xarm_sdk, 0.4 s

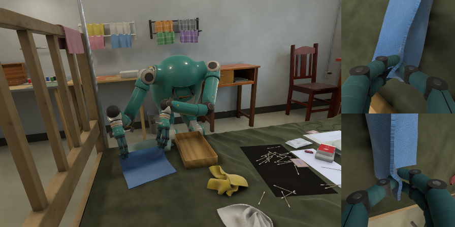R 565 -436 105, 53 13 -84, 82 21 54, 0, tips 0 -9 147, 12 7 148, -12 6 148. L 522 -242 102, 53 -30 -79, -82 -42 -39, 0, tips 0 6 146, 12 -6 147, -12 -8 148. Base. Camera 1448 -365 597, -93 19 -32, 22 97 -6
right.set_servo_cartesian([565.1, -436.0, 104.8, 147.2, 0.3, 104.1])
right.set_gripper_position(0)
right.move_thumb(0.0, -8.7, 146.6)
right.move_index(11.5, 6.9, 148.1)
right.move_middle(-11.5, 6.2, 147.9)
left.set_servo_cartesian([522.3, -241.6, 101.8, -153.7, -27.9, -75.6])
left.set_gripper_position(0)
left.move_thumb(0.0, 5.9, 146.1)
left.move_index(11.5, -5.5, 147.1)
left.move_middle(-11.5, -8.4, 148.0)
base.move(0.0, 0.0, 0.0)

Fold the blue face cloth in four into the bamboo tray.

right.set_servo_cartesian([592.9, -430.1, 86.5, 155.1, 0.3, 104.6])
right.move_thumb(0.0, 3.7, 141.1)
right.move_index(11.5, -3.8, 143.5)
right.move_middle(-11.5, -3.5, 143.5)
left.set_servo_cartesian([550.1, -236.2, 83.3, -158.3, -28.1, -75.0])
left.move_thumb(0.0, -4.7, 141.2)
left.move_index(11.5, 2.2, 143.8)
left.move_middle(-11.5, 2.8, 143.2)
